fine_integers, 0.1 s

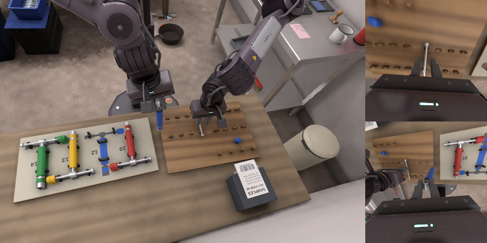R 439 12 1022, 0 24 -97, 0 -97 -24, 17. L 437 176 872, 0 0 -100, -3 -100 0, 22. Base. Camera 754 -50 1522, -44 21 -87, 23 97 11
43890,1239,102184,-29027,62,-58,1701,43727,17608,87247,31380,-462,1,2245,0,0,0

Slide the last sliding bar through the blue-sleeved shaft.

43882,1247,102261,-29024,63,-56,0,43731,17664,86362,31461,-326,-15,2244,-5,-3,-1
